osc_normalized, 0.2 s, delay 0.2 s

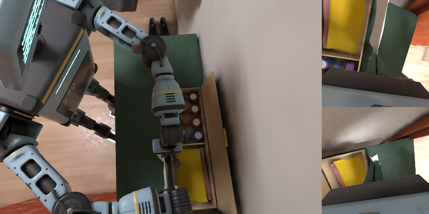R 606 -311 158, -4 -25 -97, -90 -42 15, 2. L 519 -133 155, 0 -32 -95, -90 -42 14, 2. Base. Camera 517 -168 1039, -9 25 -96, 94 35 0

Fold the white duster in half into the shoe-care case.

[0.000, 0.000, 0.000, 0.000, 0.000, 0.000, 1.00, 0.000, 0.000, 0.000, 0.000, 0.000, 0.000, 1.00, 0.000, 0.000, 0.000]
